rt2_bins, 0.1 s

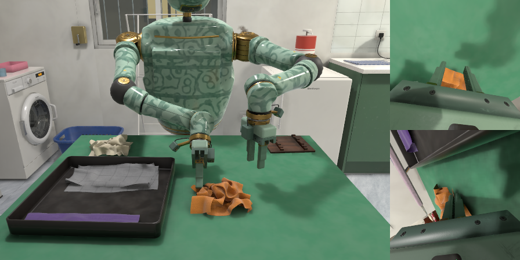R 599 78 18, 76 3 -65, -65 -3 -76, 2. L 555 241 81, 0 0 -100, 89 45 0, 43. Base. Camera 1358 122 479, -93 -7 -36, -7 100 -1

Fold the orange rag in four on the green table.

0 127 127 130 126 130 128 254 128 128 128 128 128 128 156 128 128 128
